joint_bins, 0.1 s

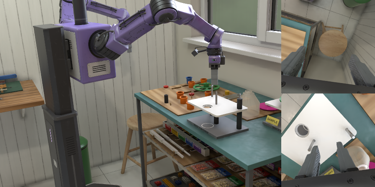R joints 145 49 13 96 -36 -73 77, 505 -405 203, 0 -1 -100, 66 75 -1, 38. L joints 162 50 11 111 -33 -81 48, 454 354 266, 0 0 -100, 0 100 0, 94. Torso joints 724. Base. Camera -528 -1541 634, 47 83 -30, 86 -51 -7

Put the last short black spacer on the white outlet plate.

123 121 134 134 127 133 130 102 128 128 128 128 128 128 128 255 128 128 128 128
